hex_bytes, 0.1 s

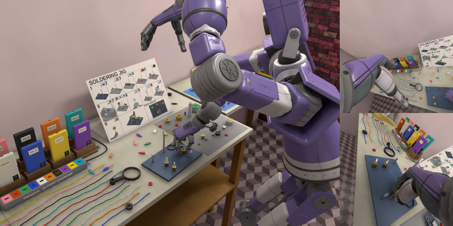R 80 851 1088, 0 100 1, -100 0 -9, 8, tips 16 34 124, 24 57 125, 6 56 125, -10 42 57. L -7 336 948, 0 100 0, 98 0 -19, 96, tips 15 12 123, 21 -106 124, 4 -106 125, -13 -107 122. Base. Camera 877, 1 52 85, 100 -3 0

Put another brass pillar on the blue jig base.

800800800800800800ECD80179681B80483881280382C80A800800800800800800800800800000800800800800800800800800800800800800800800800
